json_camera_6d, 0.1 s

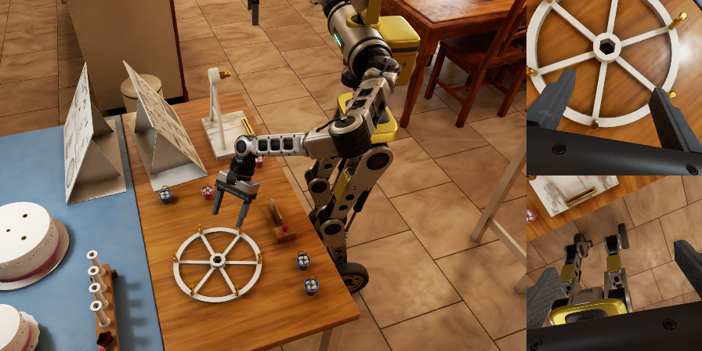R -34 -542 1457, -1 71 70, -14 -69 71, 110. L -100 115 1223, -30 92 25, -85 -38 38, 72. Base. Camera 1069, 1 -71 -70
{"right": {"position": [-0.034, -0.542, 1.457], "rotation": [-0.990, 0.094, -0.106, -0.141, -0.695, 0.705], "gripper": 0.110}, "left": {"position": [-0.100, 0.115, 1.223], "rotation": [-0.445, 0.101, -0.890, -0.845, -0.376, 0.380], "gripper": 0.072}, "base": [0.000, 0.000, 0.000]}

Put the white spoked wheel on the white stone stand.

{"right": {"position": [-0.034, -0.542, 1.457], "rotation": [-0.990, 0.094, -0.106, -0.141, -0.695, 0.705], "gripper": 0.110}, "left": {"position": [-0.098, 0.141, 1.224], "rotation": [-0.417, 0.088, -0.905, -0.859, -0.364, 0.360], "gripper": 0.072}, "base": [0.000, 0.000, 0.000]}
